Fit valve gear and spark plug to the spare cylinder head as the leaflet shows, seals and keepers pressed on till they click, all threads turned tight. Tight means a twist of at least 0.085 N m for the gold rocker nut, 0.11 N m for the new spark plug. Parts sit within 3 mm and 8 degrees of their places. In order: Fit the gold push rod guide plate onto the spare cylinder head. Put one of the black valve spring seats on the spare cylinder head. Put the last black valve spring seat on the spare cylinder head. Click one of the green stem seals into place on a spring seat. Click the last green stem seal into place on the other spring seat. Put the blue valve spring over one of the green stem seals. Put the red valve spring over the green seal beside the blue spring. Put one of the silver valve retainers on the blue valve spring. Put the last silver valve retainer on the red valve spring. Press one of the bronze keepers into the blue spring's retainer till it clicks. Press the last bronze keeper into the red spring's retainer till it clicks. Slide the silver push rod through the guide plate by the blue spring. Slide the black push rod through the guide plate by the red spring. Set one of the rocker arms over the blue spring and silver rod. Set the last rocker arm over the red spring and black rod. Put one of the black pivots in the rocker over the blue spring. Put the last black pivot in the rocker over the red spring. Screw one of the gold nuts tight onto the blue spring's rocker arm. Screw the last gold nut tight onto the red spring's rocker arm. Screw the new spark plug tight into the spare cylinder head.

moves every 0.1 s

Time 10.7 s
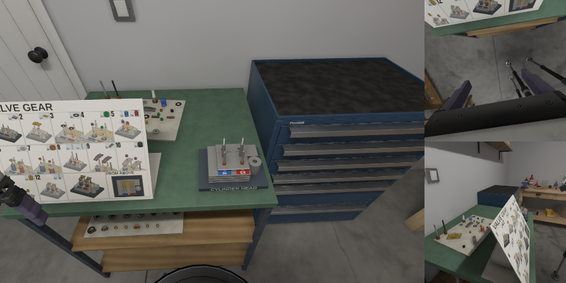C544 R408589289500600500599500513110e417562206

hold
R500498500
R500492500e500491500
R500483500e500483500
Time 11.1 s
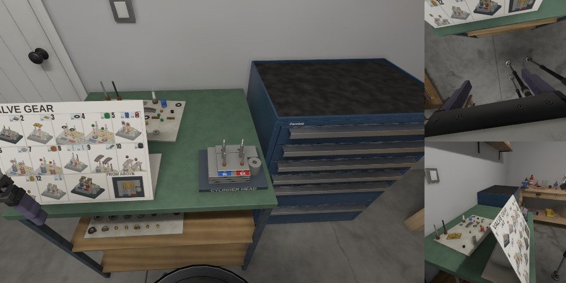C544 R408589289500600500599500513110e417563206

R500477500e500478500
R500475500e500477501
R500476500e500478501
R500479500e500480500
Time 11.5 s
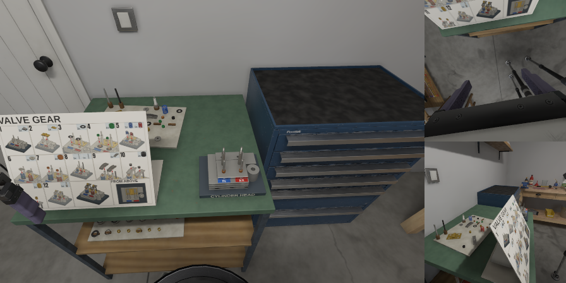C544 R408587289500600500599500513110e417562206

R500481500e500481500
R500482500e500481500
R500481500e500481500
R500483500e500482499
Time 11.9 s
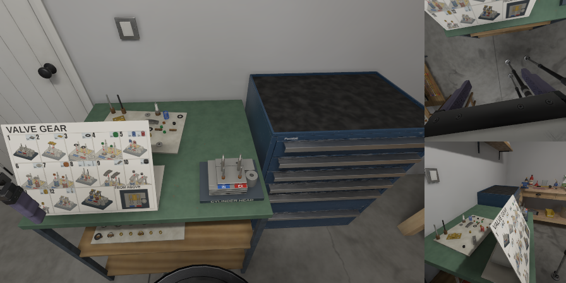C544 R408587289500600500599500513110e417562206

R500490500e500486499
hold
hold
hold
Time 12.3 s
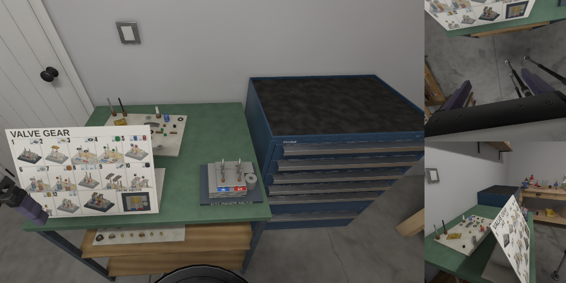C544 R408589289500600500599500513110e417562206

hold
hold
Re498505502
Re495513505
hold
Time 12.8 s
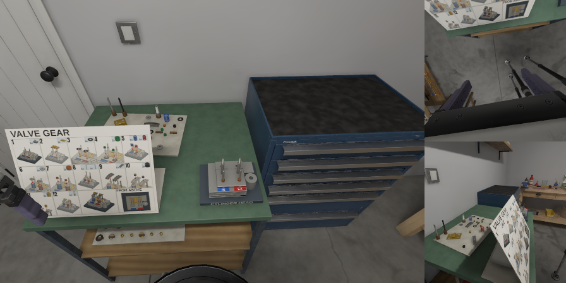C544 R408589289500600500599500513110e416565207

Re497507503
hold
hold
hold
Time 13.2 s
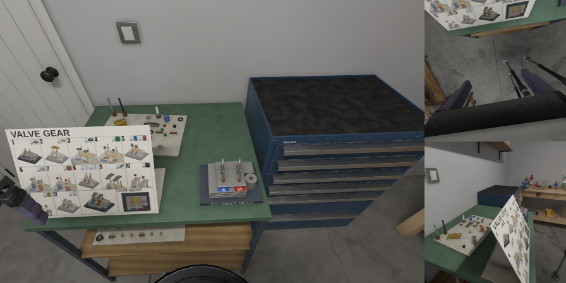C544 R408589289500600500599500513110e416567207

hold
B502503500
B505508499
B508513498
B512518497
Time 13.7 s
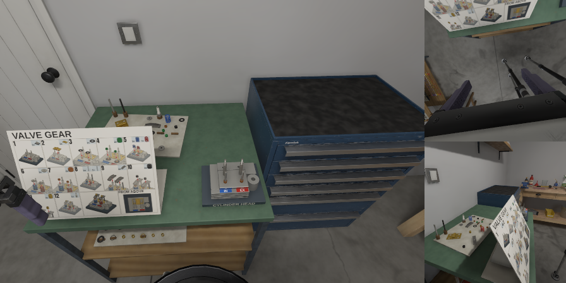C544 R408589289500600500599500513110e416567207

B515522496
B517526496
B519530496
B521534495
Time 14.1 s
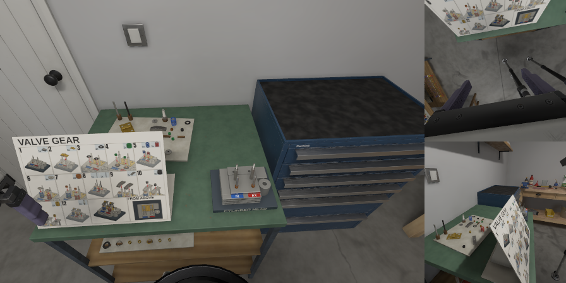C544 R408589289500600500599500513110e415567208

B523536494
B525539494
B527541494
B528542494
